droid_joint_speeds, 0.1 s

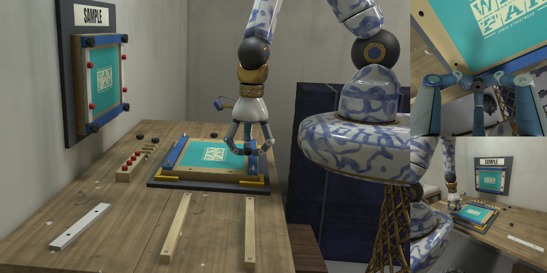R joints 17 31 37 137 -47 25 -154, 358 87 74, 0 -1 -100, -83 -56 0, 20, tips 0 -19 132, 15 9 132, -15 9 132. Torso joints 573. Base. Camera 362 1056 384, 10 -96 -27, -99 -12 3

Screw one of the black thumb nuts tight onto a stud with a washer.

[-0.01, 0.19, 0.31, 0.03, -0.52, 0.10, -0.16, 0.96, 0.000, 0.000, 0.000, 0.000, 0.000, 0.000, 0.000, 0.000, 0.000, -0.003, 0.000, 0.000, 0.00]
